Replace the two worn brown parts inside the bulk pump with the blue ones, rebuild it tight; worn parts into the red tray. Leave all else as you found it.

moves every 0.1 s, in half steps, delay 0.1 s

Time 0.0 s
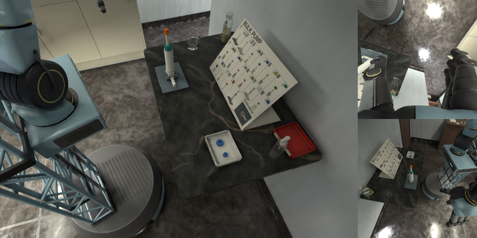C557 R395621501501600500446500584152t500408676i530590678m500590678r470590678e403488404

hold
Ri500503499r500503499
Ri500513494r500513494
Ri500520490r500520490
Ri500528482r500528482
Ri500522485r500522485
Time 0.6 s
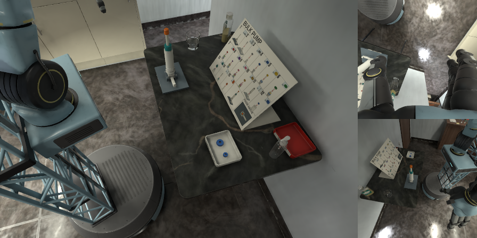C557 R396621501501600500446500584152t500407676i530614666m500590678r470614666e403488404

Ri500515489r500515489
Ri500507494r500507494
hold
hold
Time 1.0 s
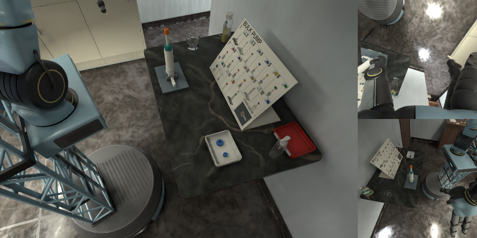C557 R396621501501600500446500584152t500407676i530622660m500590678r470622660e403488404

R507500495500508500500t500504500m500497500
R516500490499522502500t500507500m500493500
R533498481499548502500t500510500m500490500
R552498471500574500500t500511500m500490500
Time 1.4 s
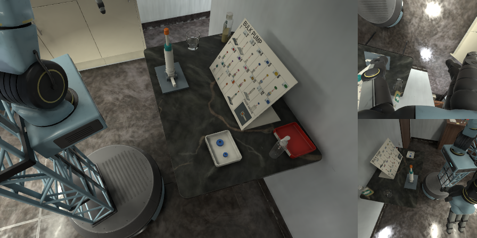C557 R399621499500600499464500593146t500414676i530620661m500583679r470620661e403487402

R564496463500590500500t500510499m500490499
R567496460500596500500t500508499m500489499
R569498460500598500500t500506499m500489499
R569498460500598500500t500506500m500490500
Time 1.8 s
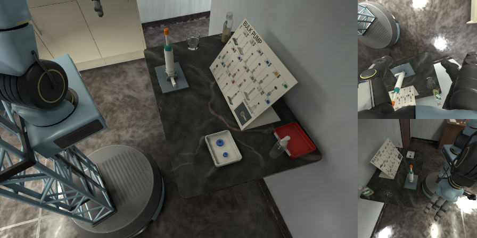C557 R414620490500600500534500594121t500425676i530620661m500569678r470620661e402484396

R569498460500600500500t500507500m500490500
R569498460498600499500t500508500m500489500
R569496460497598500500t500508500m500488500
R569498460497598500500t500509500m500488500
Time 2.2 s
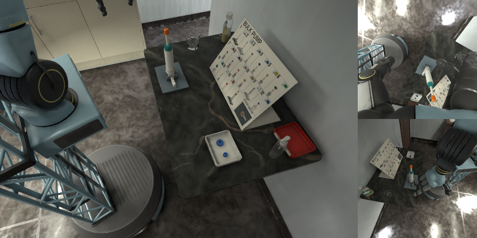C557 R429620481499600500590500544101t500432676i530620661m500557678r470620661e402482391

R569498460498598499500t500509500m500488498
R569498460498598499500t500509500m500488493
R569498460500600500500t500509500m500488488
R569498460500600500500t500509500m500489485
